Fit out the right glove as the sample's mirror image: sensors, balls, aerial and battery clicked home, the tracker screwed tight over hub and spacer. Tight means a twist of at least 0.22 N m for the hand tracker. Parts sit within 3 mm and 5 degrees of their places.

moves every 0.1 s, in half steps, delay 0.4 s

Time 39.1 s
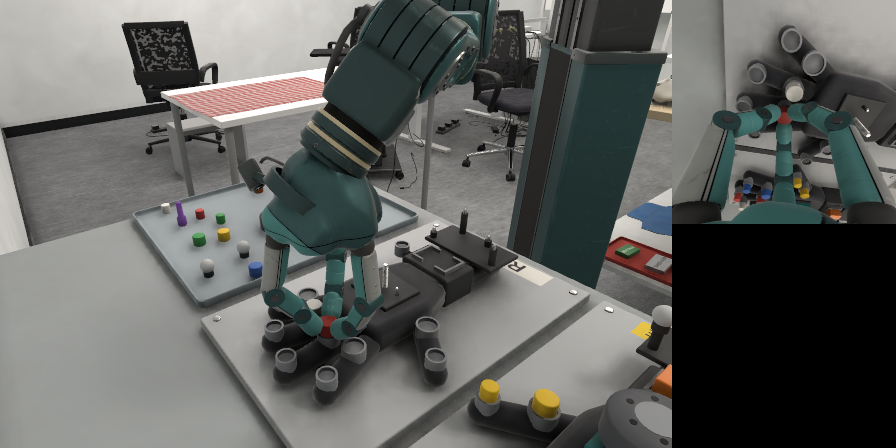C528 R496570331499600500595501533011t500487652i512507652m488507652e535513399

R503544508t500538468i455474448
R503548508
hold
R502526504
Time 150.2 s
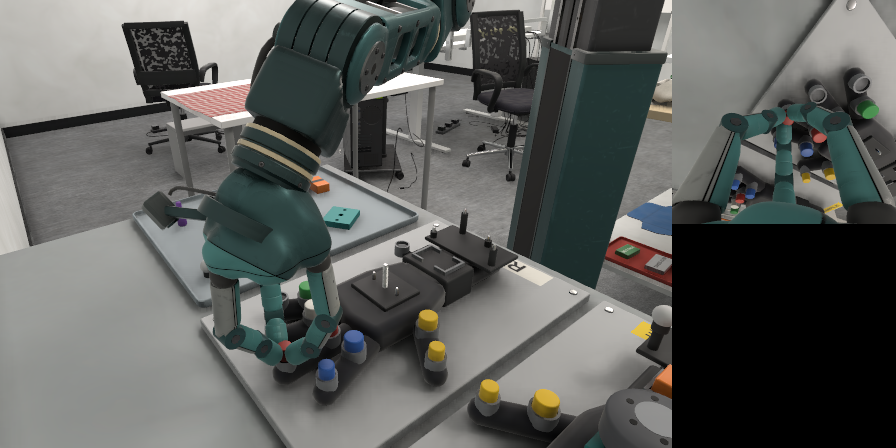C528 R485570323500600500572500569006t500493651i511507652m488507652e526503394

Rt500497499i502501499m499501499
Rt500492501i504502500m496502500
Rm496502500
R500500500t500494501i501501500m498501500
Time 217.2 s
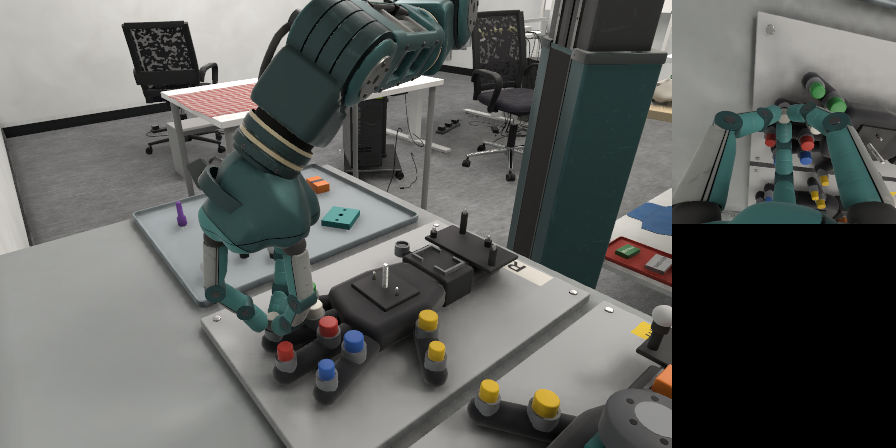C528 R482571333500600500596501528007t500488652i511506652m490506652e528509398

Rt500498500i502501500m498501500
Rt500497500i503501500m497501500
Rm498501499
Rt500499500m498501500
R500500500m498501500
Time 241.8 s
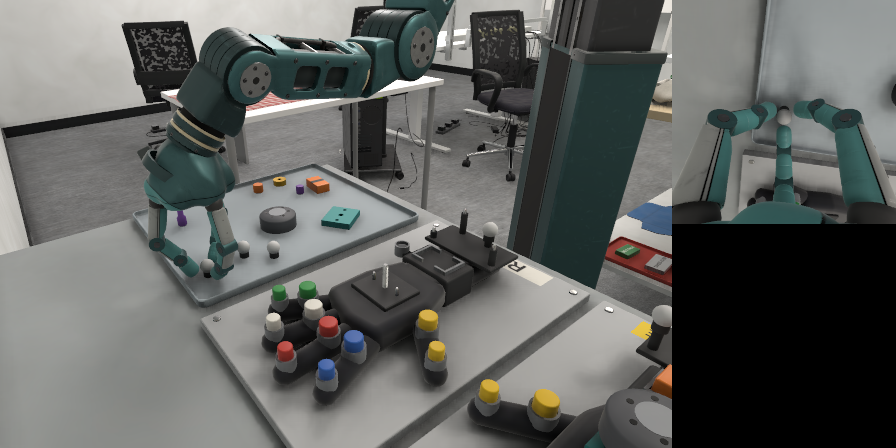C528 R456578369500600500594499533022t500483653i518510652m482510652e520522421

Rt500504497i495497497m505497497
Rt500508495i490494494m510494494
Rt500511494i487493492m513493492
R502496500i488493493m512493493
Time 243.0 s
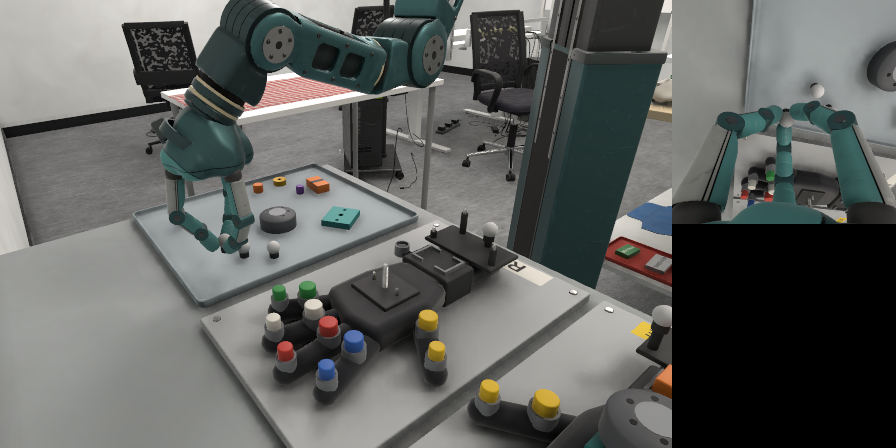C528 R464569370499600500594501535012t500489652i514508652m487508652e524524423

R600476504502494498500
R600478504500496498500
R600480502500496498500
R602484502500494498500
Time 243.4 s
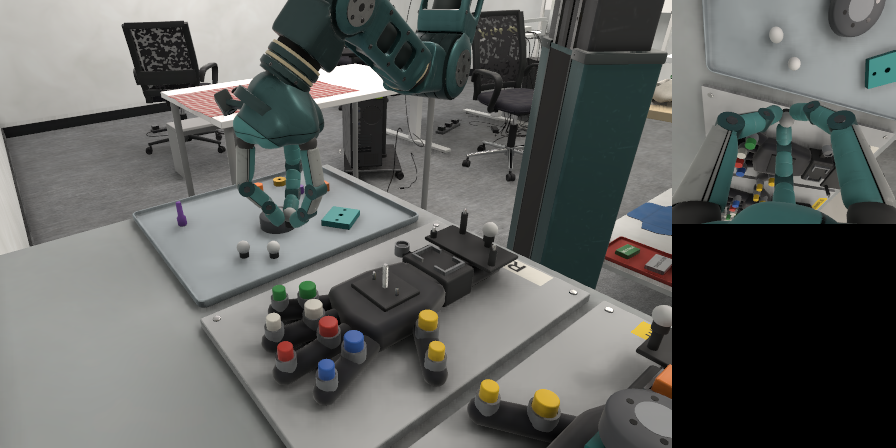C528 R485561371499600499593501538012t500489652i514508652m487508652e535530427

R600488504
R596494503502496498500
R578502502
R556508502
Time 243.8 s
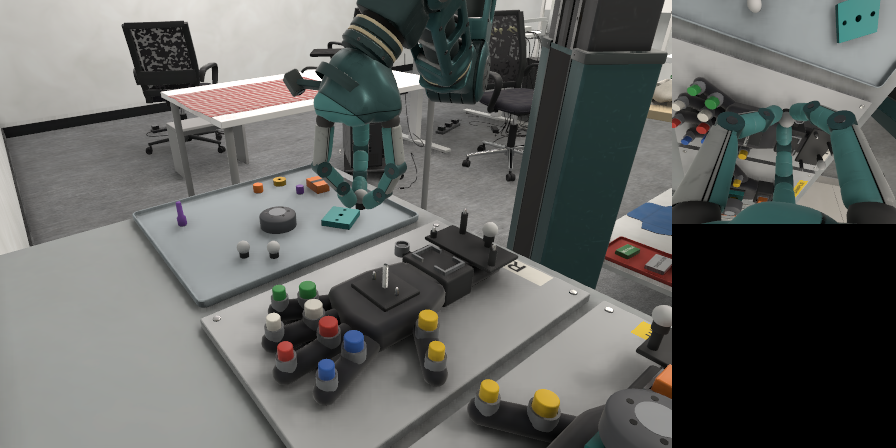C528 R507556372499600499591501541012t500489652i514508652m487508652e545533430

R528508502
hold
hold
hold
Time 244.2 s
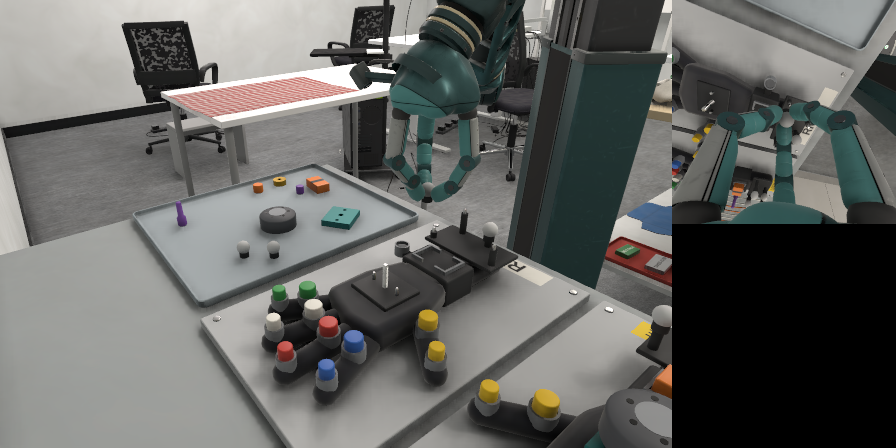C528 R526556372500600500590500544012t500489652i514508652m487508652e552535434

R496516498
R494532498
R496536498
R498530500
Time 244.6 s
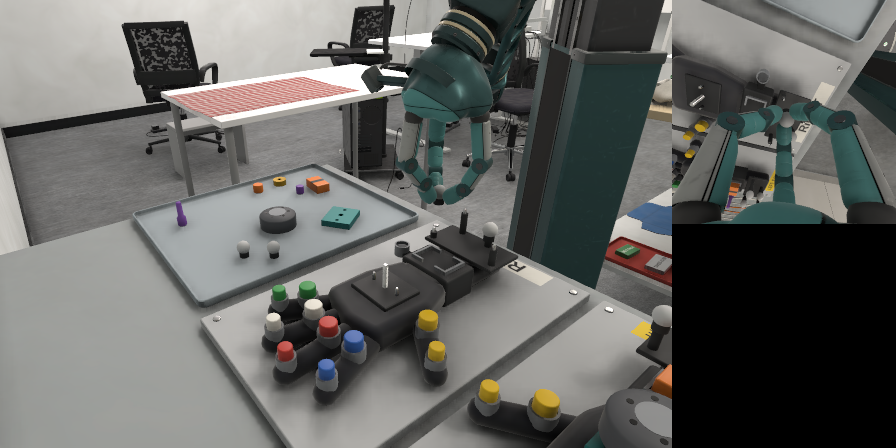C528 R528556373500600500590500544012t500489652i514508652m487508652e553535435

R500522500
R500514500m512495494
R500510500m512495494
R500510500m512495494
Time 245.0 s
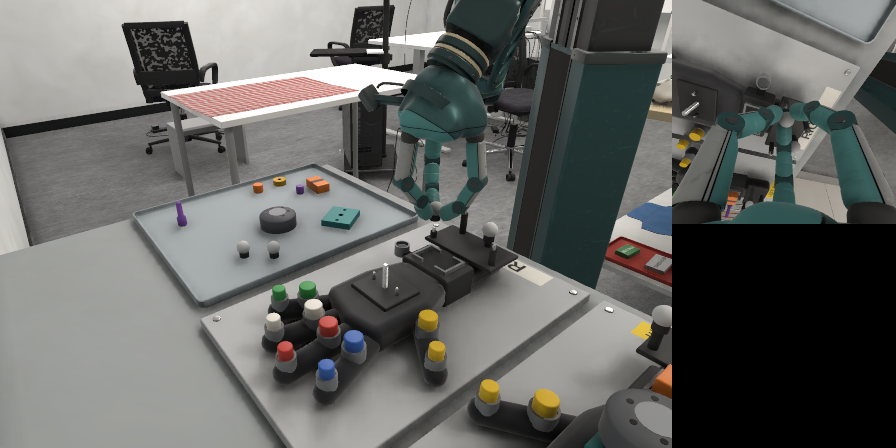C528 R527562372500600500590500544012t500489652i514508652m487508652e553535437

R500506500m512495494
Rm512495495
R500504500m512495495
Rm512495494
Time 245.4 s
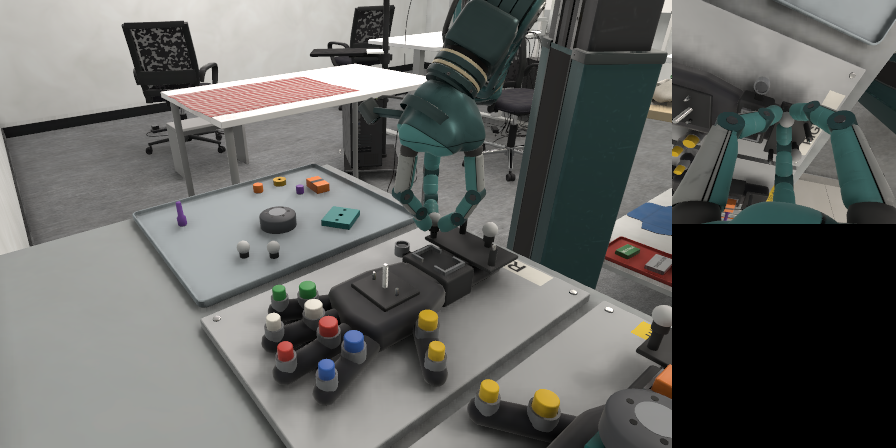C528 R527566372500600500590500544012t500489652i514508652m487508652e553536438

Rt500506497i491495496m509496496
Rt500502499i497498499m503499499
Rt500499500i501500500m499500500
Rt500498500i501501500m499501500
Rt500498500i502501500m498501500
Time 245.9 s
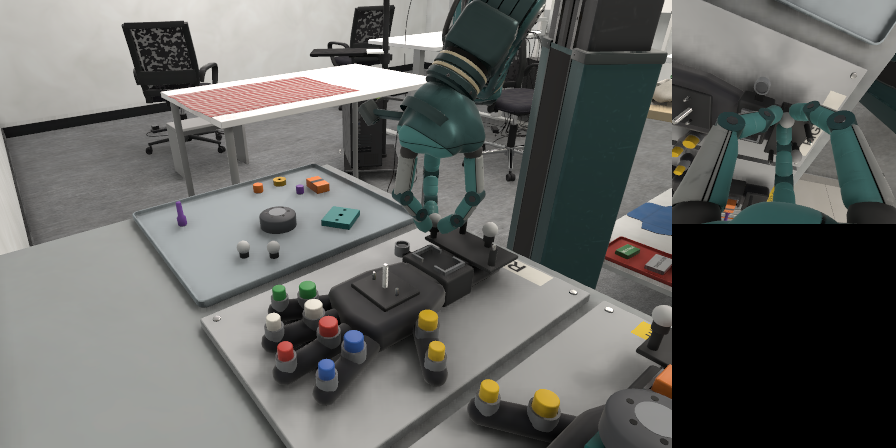C528 R527566372500600500590500544011t500490652i514508652m487508652e553536439

Rt500497500i502501500m498501500
Rt500496500i503502500m497502500
Rt500494500i502501500m498501500
Ri501500500
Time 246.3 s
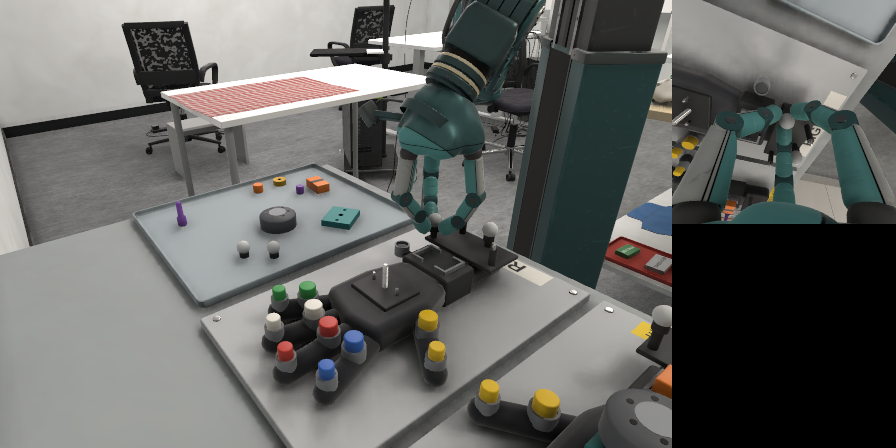C528 R527566372500600500590500544015t500488652i515509652m485508652e553536439

hold
R500498500
R500492500t500499500
R500484500
R500488500
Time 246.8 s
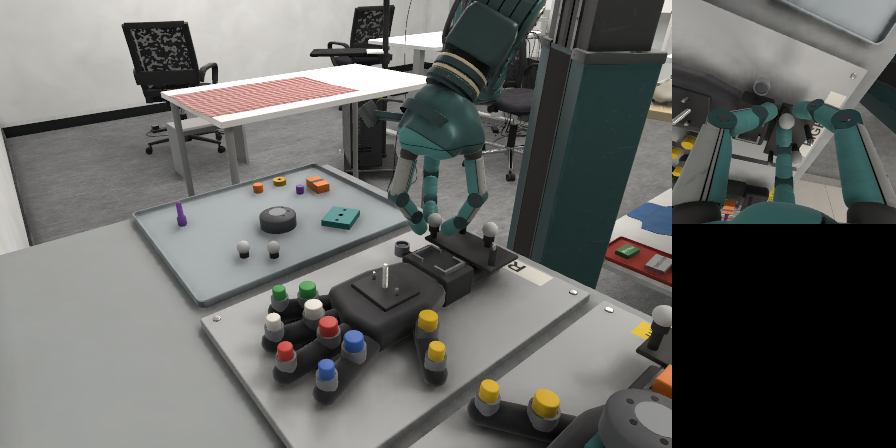C528 R527566372500600500590500544022t500482652i518510652m483510652e553536439

hold
hold
Rt500504500i496498500m504498500
hold
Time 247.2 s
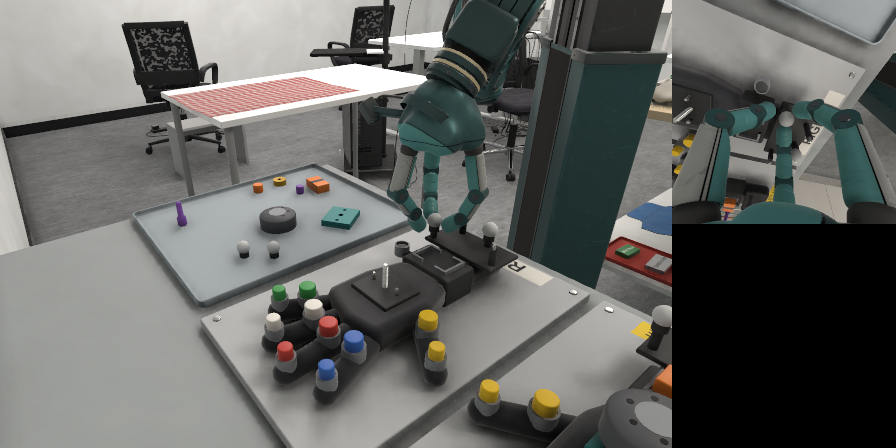C528 R527565372500600500590500544023t500480652i518510652m483510652e553536438

Rt500504500i496498500m504498500
Rt500504500i496498500m504498500
Rt500504500i501500500m499500500
Rt500504501
R500500500t500504500
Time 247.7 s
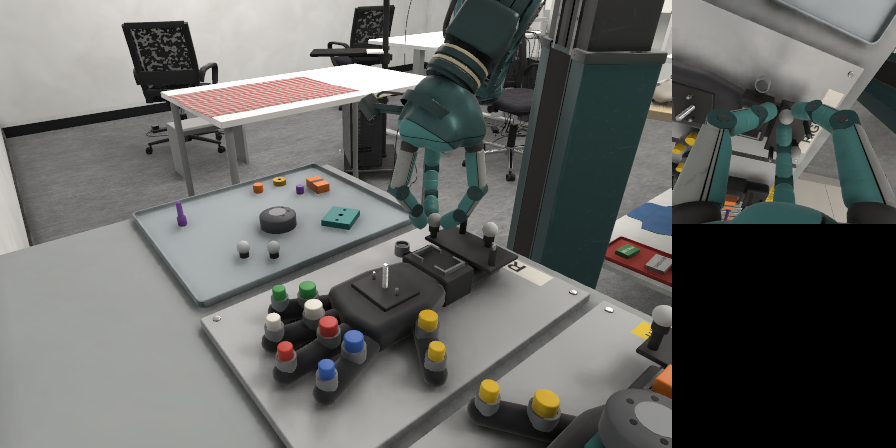C528 R527564372500600500590500544018t500483652i515509652m485509652e553536438

hold
Rt500515491i479488487m521488487
Rt500530478i462478467m538478467
Rt500538466i455474449m545474449
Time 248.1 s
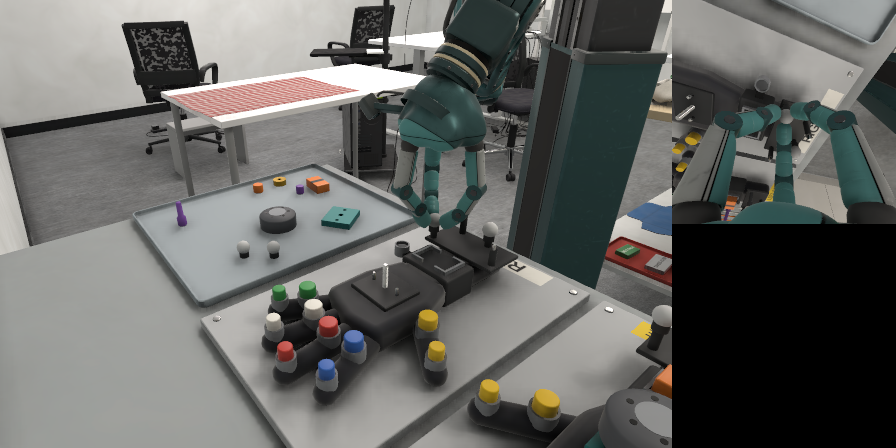C528 R527564372500600500590500544015t500488652i515509653m485508653e553536438

Rt500533470i457475451m543475451
R500506502t500530473i457475450m543475450
R502512502t500529475
R502518504i456475450
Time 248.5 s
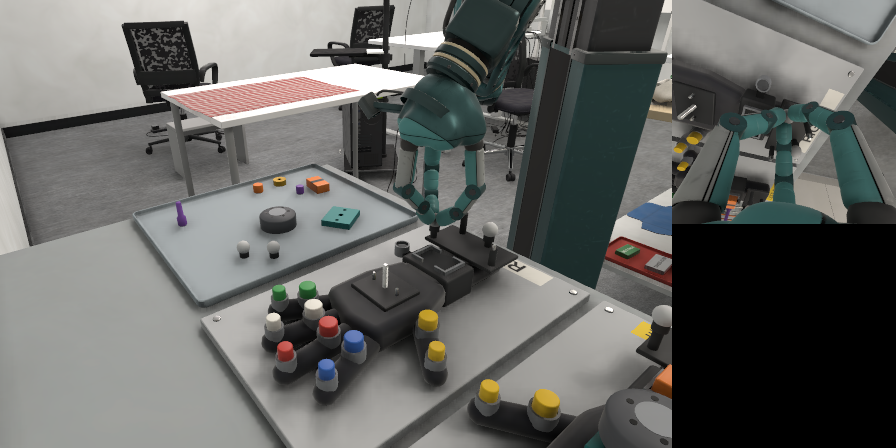C528 R527564372500600500590500544005t500494650i512507651m489506650e553536438

R502524506
R502526506t500530473
R504528506
R503530508
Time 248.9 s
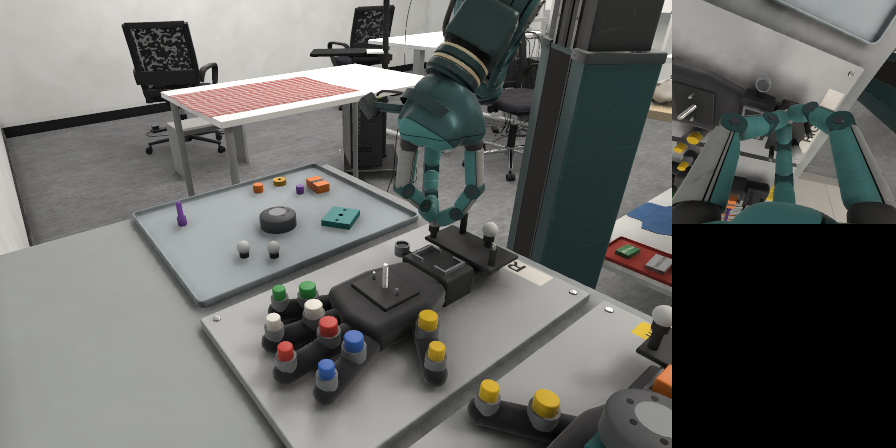C528 R527564372500600500590500544003t500497648i512507650m489506651e553536438

hold
hold
R502520504504500500500t500527478i460477459m540477458
R502510502t500522483i464479467m536479467
R502502502t500518487i469482474m531482474
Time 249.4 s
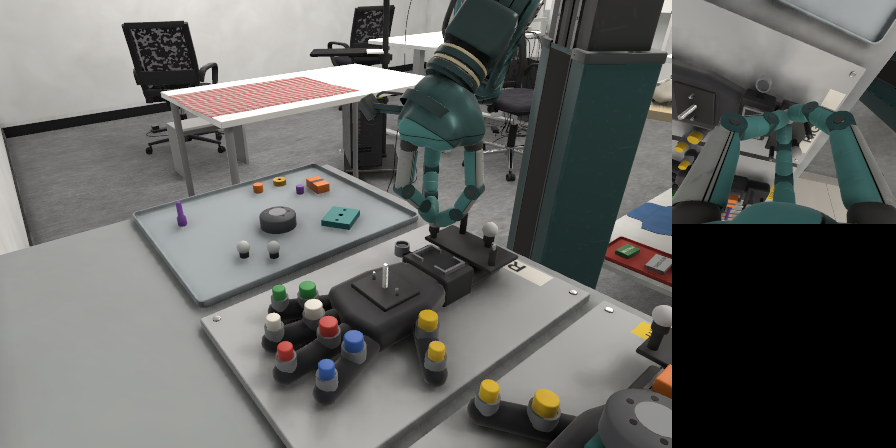C528 R527564372500600498590501544003t500497647i512507650m489506651e553536438

R502496502t500516489i471483477m528484477
R502494502t500514491i473485480m526485480
Rt500512492i475485481m525486481
Rt500511493i476486482m524486482
Rt500510494i476486483m523487483
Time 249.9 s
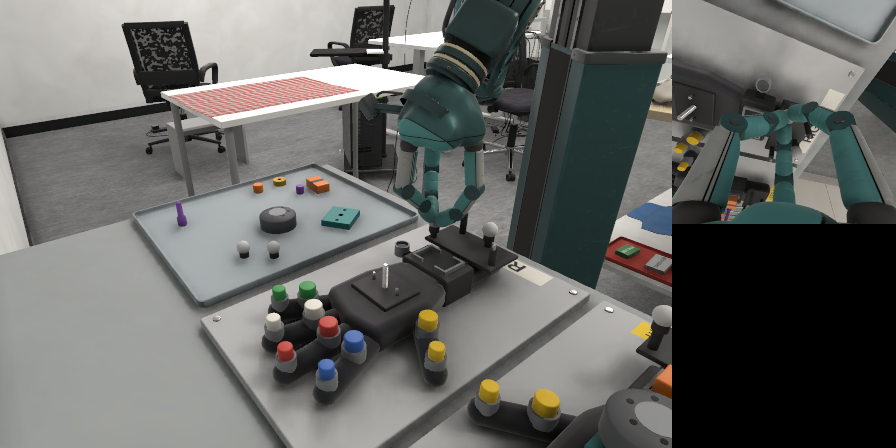C528 R527564372500600500590500543003t500497647i512507651m489506651e553536438

Rt500508495i482490488m518490488
Rt500503499i494496497m506496497
Rt500499500i501500500m499500500
Ri501501500m499501500
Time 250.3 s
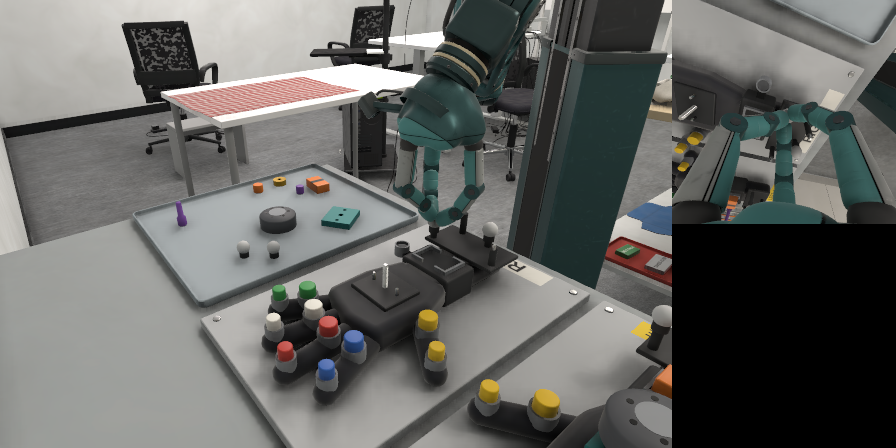C528 R527564372500600500590500543003t500497647i512507651m489506651e553536438

Rt500498500i502501500m498501500
Rt500497500i503502500m497501500
Rt500491501i506503500m495503500
Rt500487503i506503501m495503501
Rt500488503i504502501m495503501
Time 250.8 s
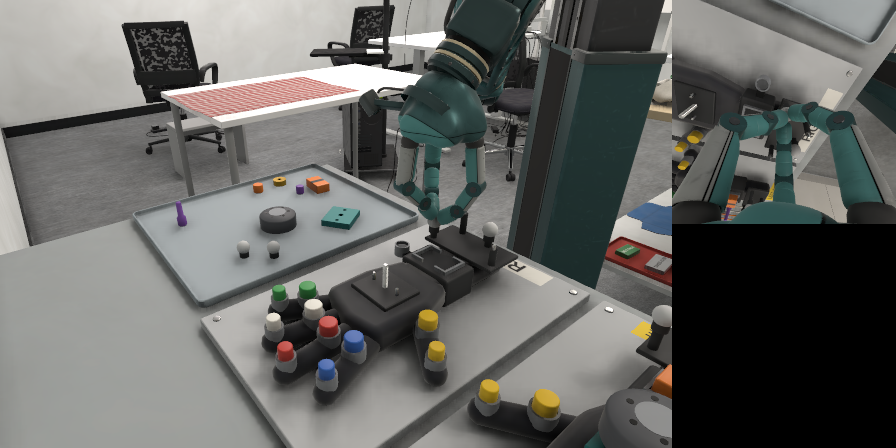C528 R527563372500600500590500543005t500496648i512507651m488507651e553536438

Rt500492503i502501501
R498496500t500495502
R494468500
R482442503500502500500
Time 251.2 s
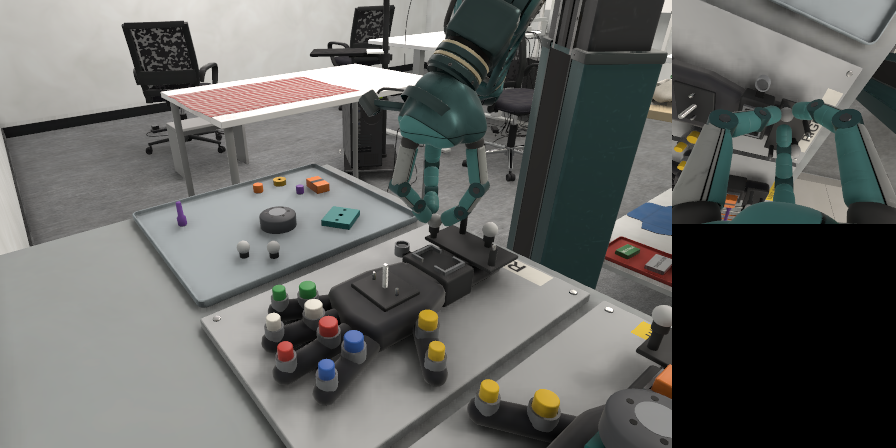C528 R527563372500600500590500544020t500485650i518510651m483510652e553536438

R449448508500506500500t500499500
R415468511500508500500
R396492516500508500500
R394510518500508500500
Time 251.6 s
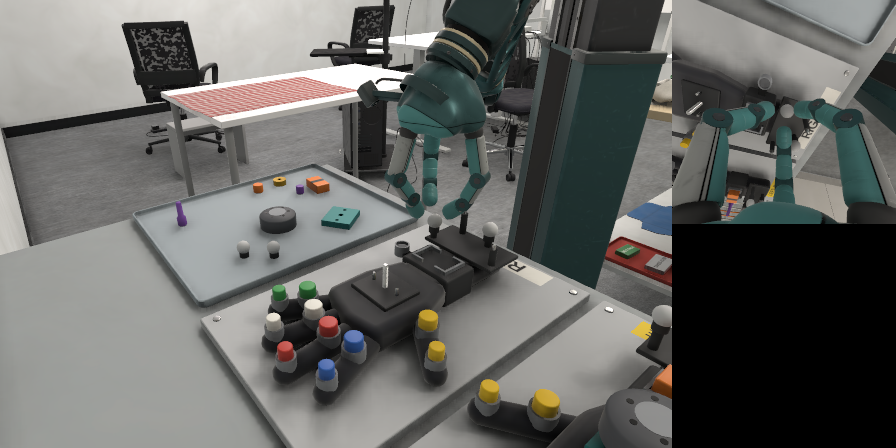C528 R526559372500600500590500543027t500479652i519511652m481511652e553535436

R396522516500510500500
R399528514500510502500
R399532514500510502500
R401534514500508502500
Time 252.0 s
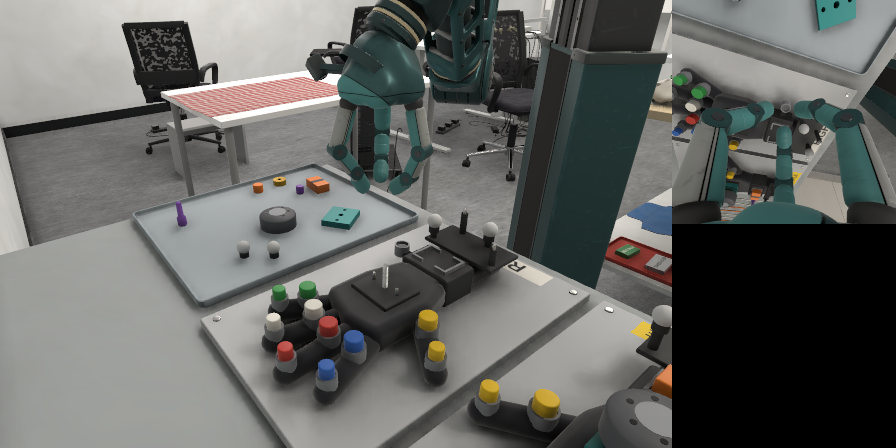C528 R508553375500600500592500538027t500478652i519511652m481511652e547534431

R402536516500508502500
R407538515500508502500
R425536510500506502500
R447528508500504502500
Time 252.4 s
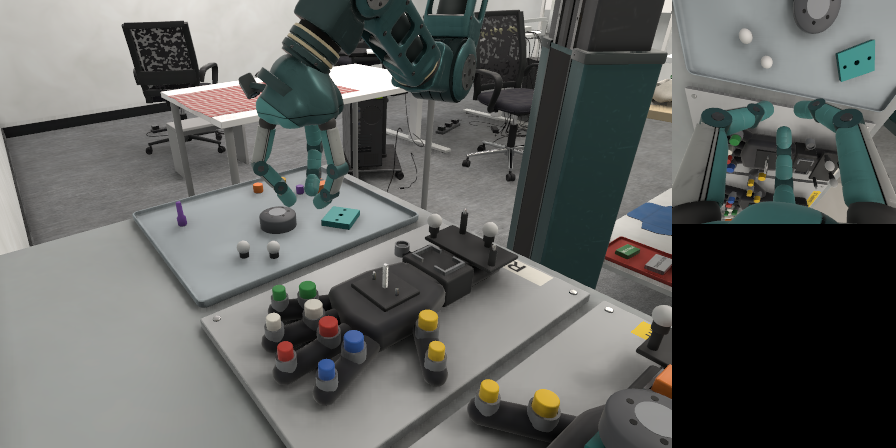C528 R489559378501600500595499532027t500478652i519511652m481511652e539532431

R474516504
hold
hold
hold
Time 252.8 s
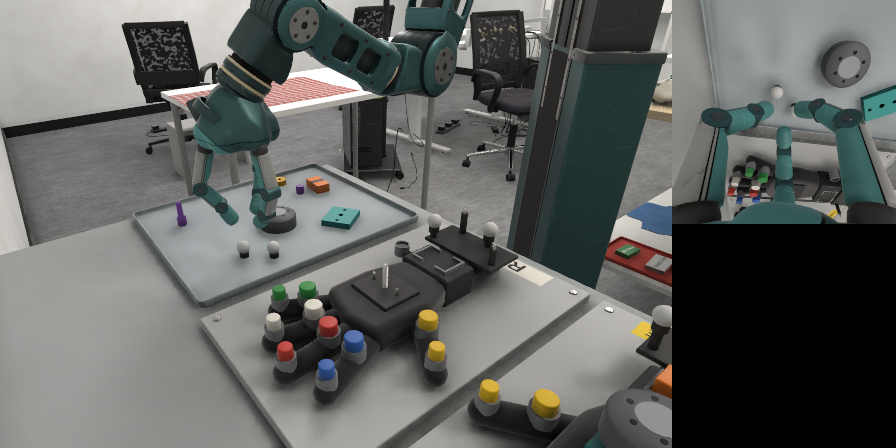C528 R469566381501600500596499527027t500478652i519511652m481511652e530529430

R500516496
R500532496
R500540498
R500538498
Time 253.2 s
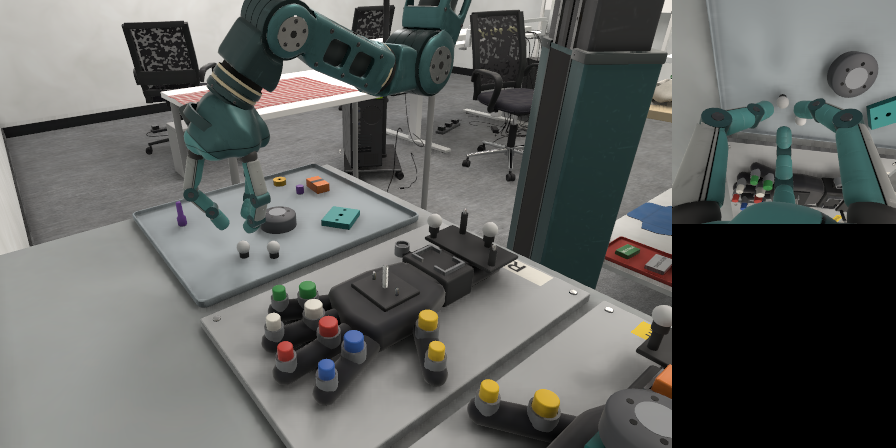C528 R466568381500600500596500526027t500478652i519511652m481511652e529529429

R500528500
R500518500
hold
R500502500
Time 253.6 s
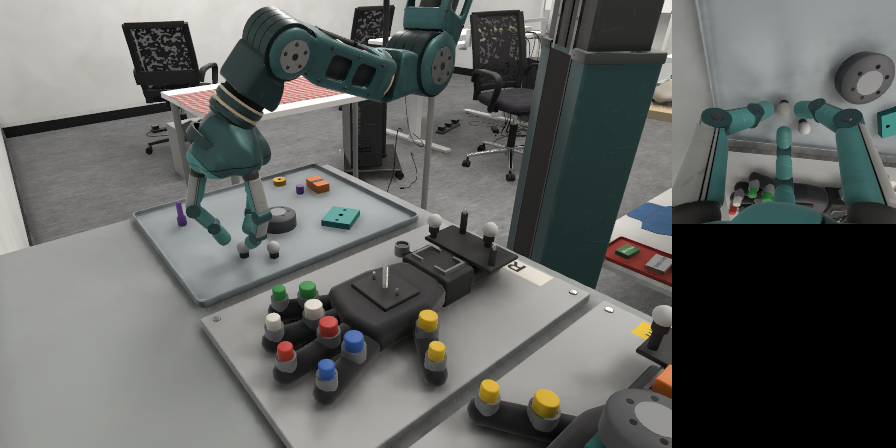C528 R465575381500600500596500526027t500478652i519511652m481511652e529529430

hold
hold
Rt500502500i498499500m502499500
Rt500504500i497498500m504498500
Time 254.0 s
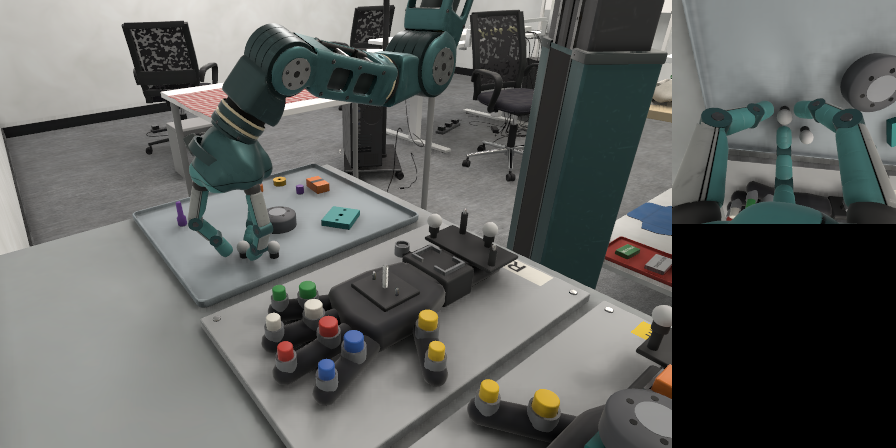C528 R465578381500600500596500526027t500478652i519511652m481511652e530529430

Ri496498500
Rt500504500i496498500m504498500
Rt500504500i496498500m504498500
Rt500504500i496498500m504498500
Rt500502500i499499500m504498500
Rt500502499i497498498m503498498
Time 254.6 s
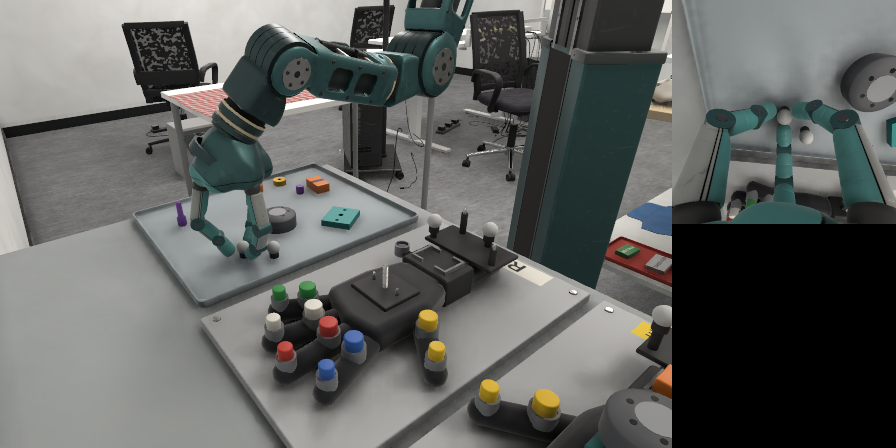C528 R465578381500600500596500526020t500482652i516509652m484509652e530530430

Rt500505497i492496495m507496495
Rt500509495i488493493m511493493
R502496500
R509474493500498500500
R520450481500494500500
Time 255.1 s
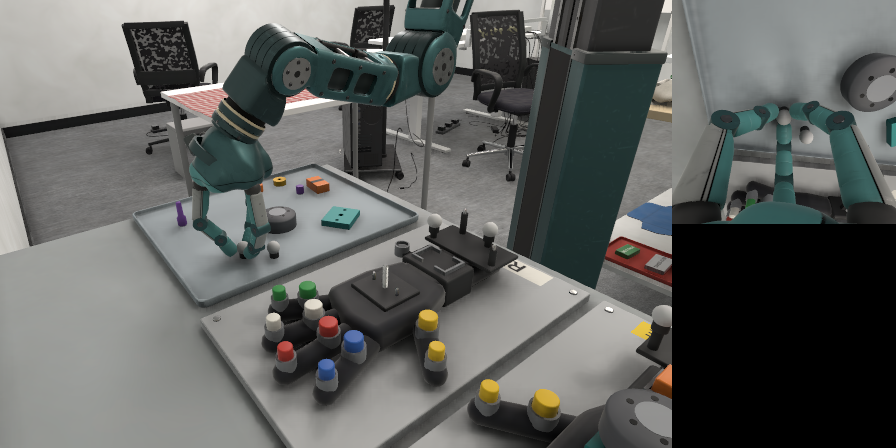C528 R465578381500600500596500526015t500484653i514508653m487508653e530530430

R541444465500490500500
R562450453500488500500
R576458450500486498500
R582464452500484498500
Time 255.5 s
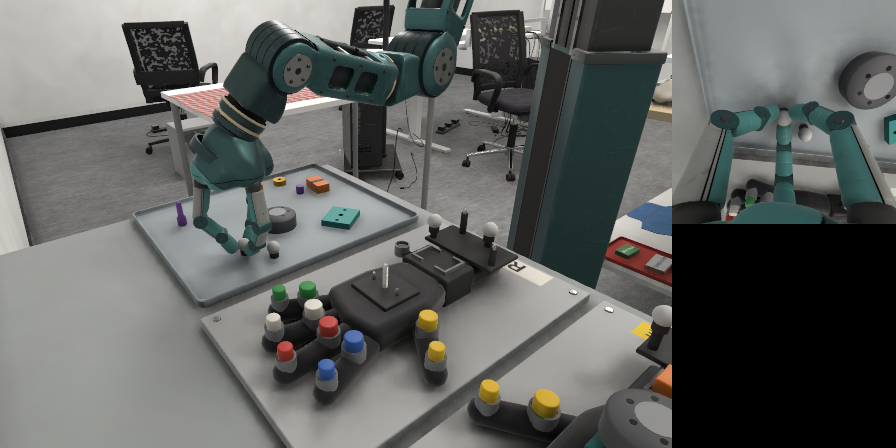C528 R466578381500600500596500526013t500485651i513507651m488507651e530530430

R585468459500482500500
R587470463500482500500
R591470467500482498500
R593472471500482498500
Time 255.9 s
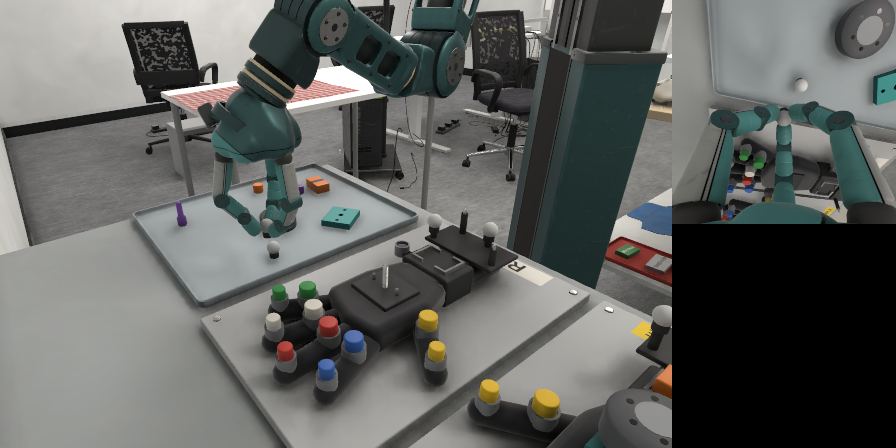C528 R476566372499600500594501534013t500485651i513507651m488507651e533529426

R594476475500482498500
R596480479500484498500
R598482484500484500500
R597484488500484500500
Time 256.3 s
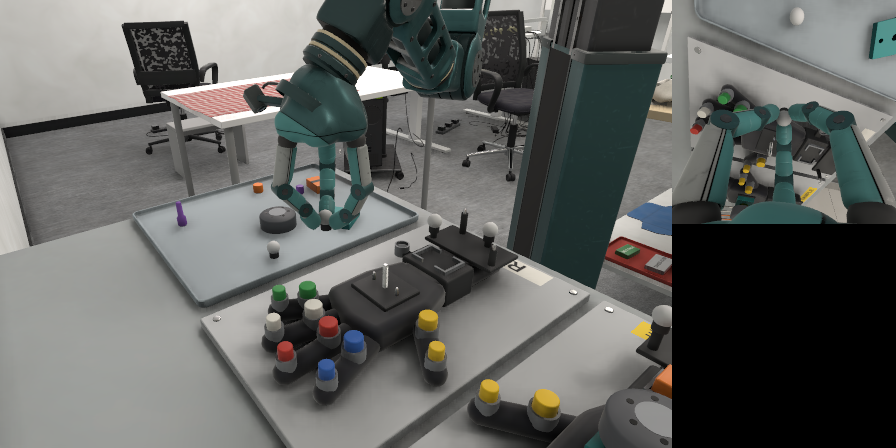C528 R497558363499600500588501547013t500485651i513507651m488507651e540530424

R597488490500484498500
R593494493500486498500
R575502494500490498500
R555508494500492498500
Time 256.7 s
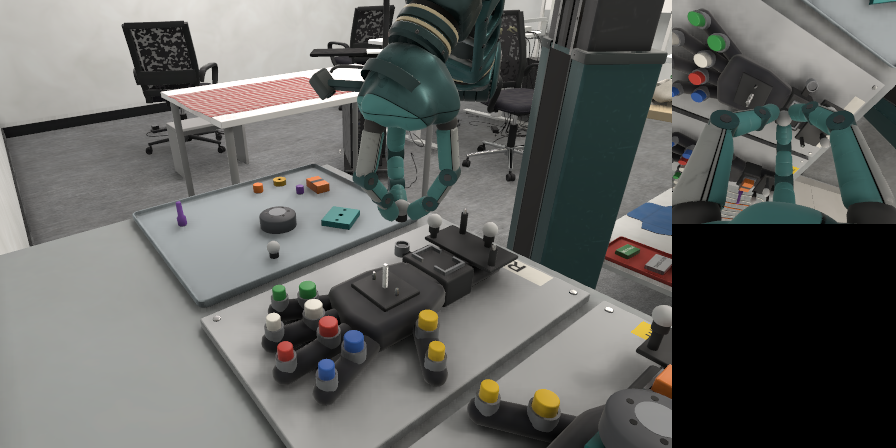C528 R518554358499600500581501558013t500485651i513507651m488507651e548531423

R528506496
hold
hold
hold
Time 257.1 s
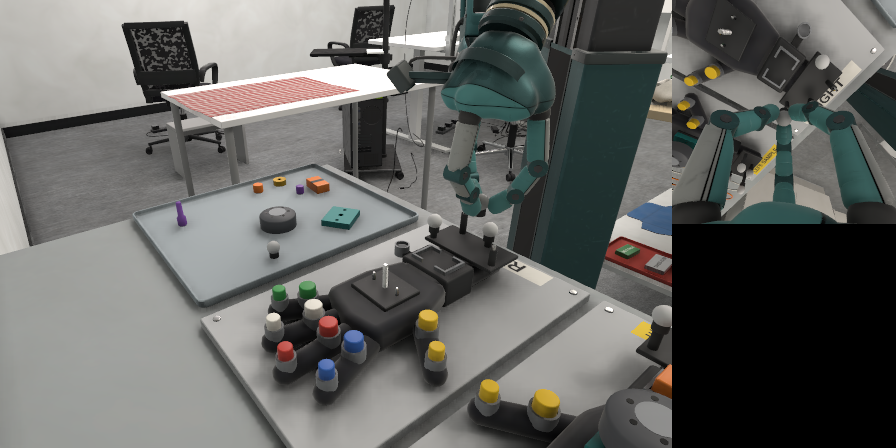C528 R538552357500600500575500566013t500485651i513507651m488507651e554531423

hold
R500516500
R502534502
R502538502
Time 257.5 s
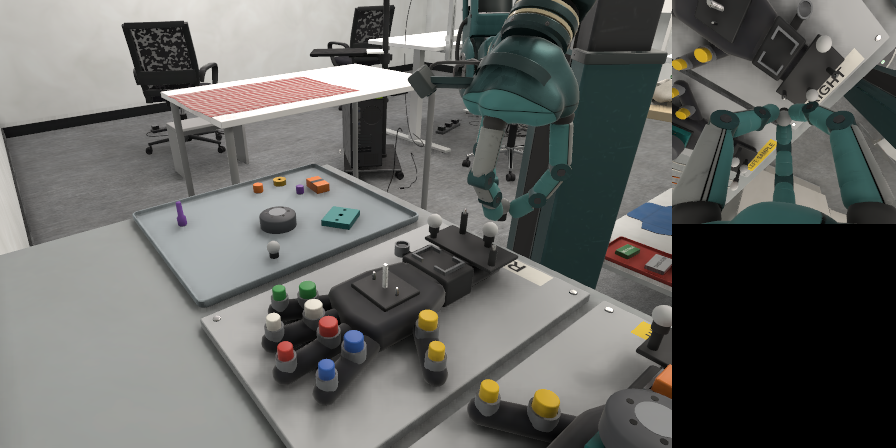C528 R541553356500600500574500568013t500485651i513507651m488507651e556531423

R500530500
R500522500
R500514500
R500510500
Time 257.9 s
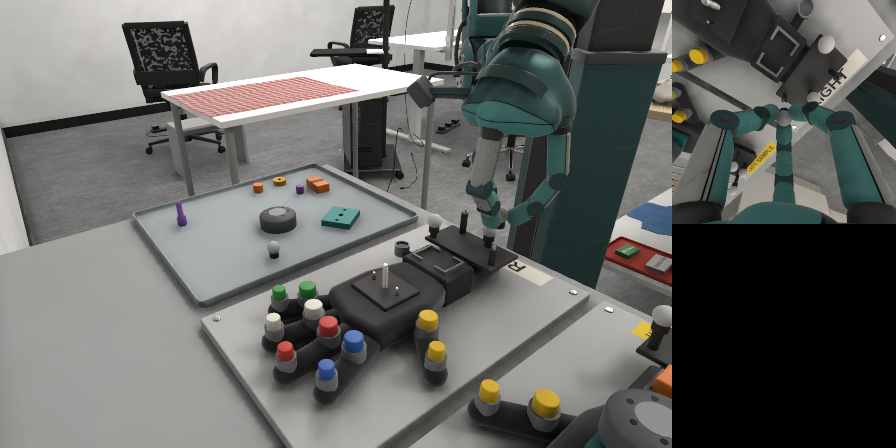C528 R541557356500600500574500567013t500485651i513507651m488507651e556532425

R500510500
R500508500i490493494m510494495
Ri490493495
Ri490493495
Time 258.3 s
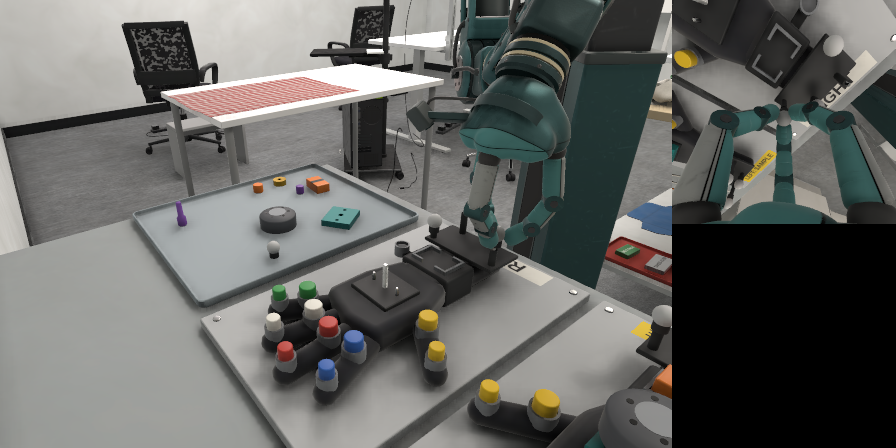C528 R541562356500600500574500567012t500485651i513507651m488507651e556533427

R500504500i490493495
Rt500506497i492494496m507495496
Rt500502499i497498499m503498499
Rt500499500i501500500m499500500
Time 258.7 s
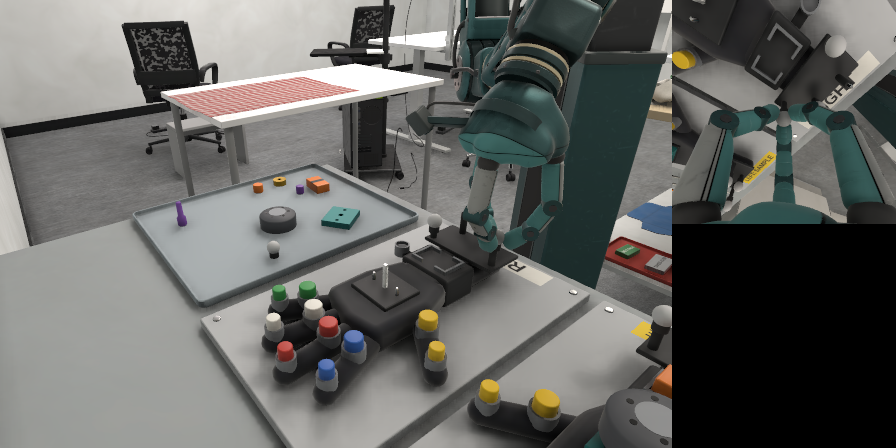C528 R541563356500600500574500567012t500486651i512507651m488507651e556533428

Rt500499500i501501500m499501500
Rt500498500i502501500m498501500
hold
R500498500m498501500
R500490500t500499500i502501500m498501500
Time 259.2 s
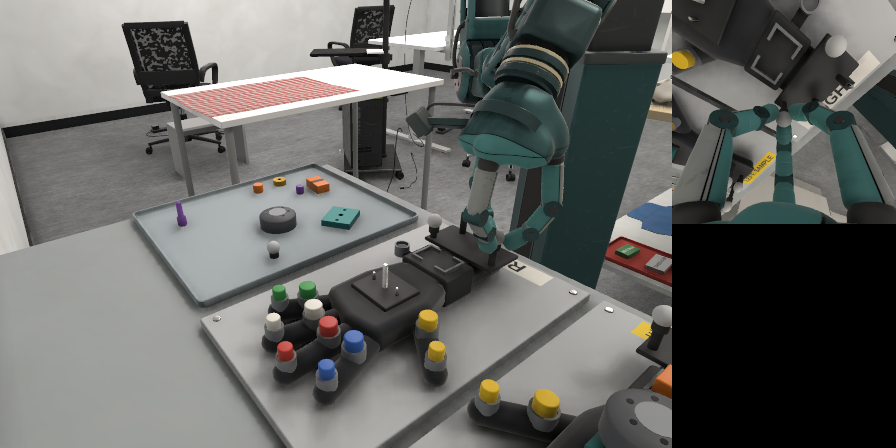C528 R541563356500600500574500567014t500484651i513508652m487507652e556533428

R500482500t500498501m498501501
Ri502501501m498501501
R500496500
hold
Rt500499500
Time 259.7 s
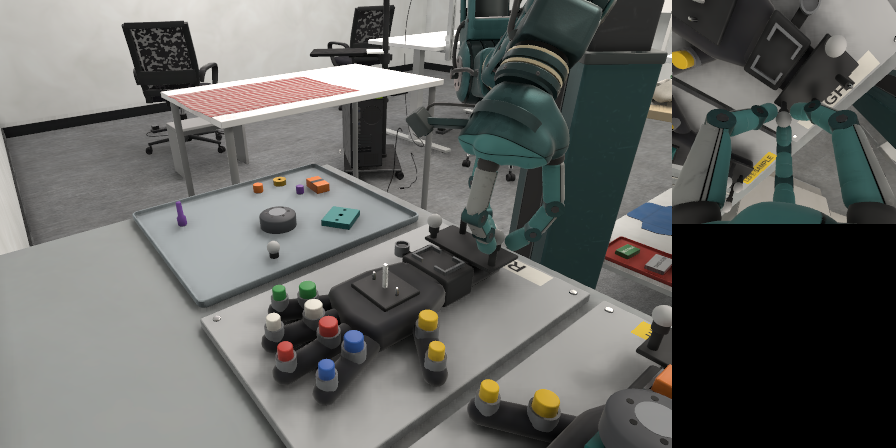C528 R541563356500600500574500567018t500483651i515509652m485509652e556533428

Rt500502500i497498500m502499500
Rt500505500i495497500m504498500
hold
Rt500505500i495497500m504497500
Rt500499500i499500499m504497500
Rt500501500i498499499m501499500
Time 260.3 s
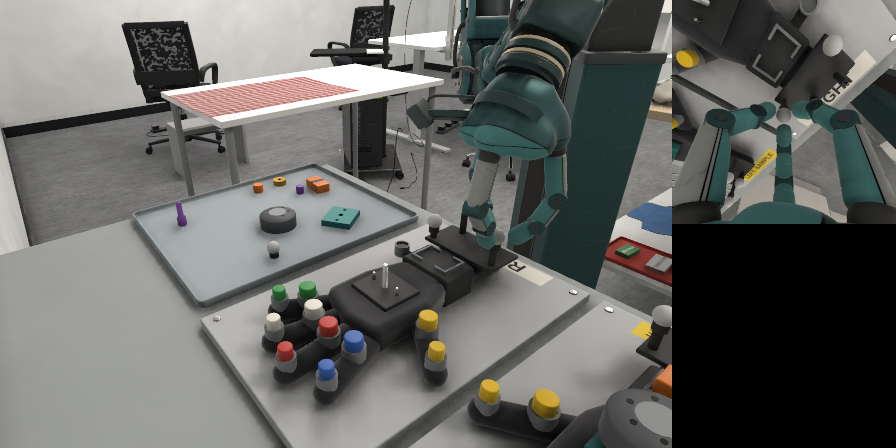C528 R541561356500600500574500567021t500481652i517510653m484509652e556533427

Rt500518491i477487485m521488486
Rt500531480i464479469m534480469
Rt500531478i463479466m535480466
R500514502i464479465m534480466
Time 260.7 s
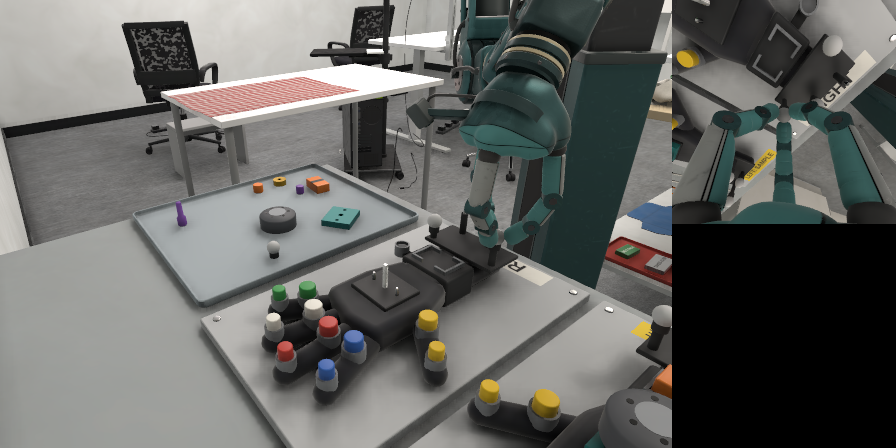C528 R541561356500600500574500567014t500484653i513508653m488507653e556533427

R500524504t500524482i466480466m532482469
R500532504t500521486i469482472m528484475
R500538506t500518489i473484477m524486480
R500542506t500514492i477487483m520488485
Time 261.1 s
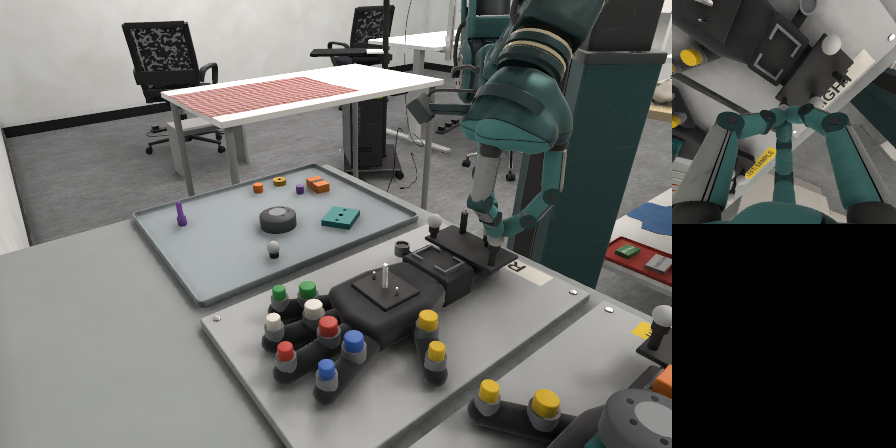C528 R542560356500600499574501567000t500493649i508505651m493504649e556533427

Rt500510494i481489487m516491489
R500544506t500506497i486492491m511494493
Rt500502499i491495495m506496497
Rt500498501i496498498m501499500
